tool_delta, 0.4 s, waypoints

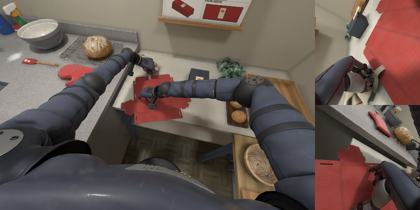R -65 621 389, -5 100 5, -85 -7 52, 72, tips 20 -14 121, 16 104 124, 6 43 75, -10 40 66, -22 39 60. L -52 612 637, 7 93 37, -100 5 6, 0, tips 23 -45 123, 29 -59 127, 5 -38 118, -10 -43 56, -22 -42 51. Base. Camera 636, 0 86 51, 100 0 0

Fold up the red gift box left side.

R491497473498502503497t494503502i500501499m500500500r500500500l500500500 L499500502500500500501t497473484i490524490m500503498r500500500l500500500 B500500500
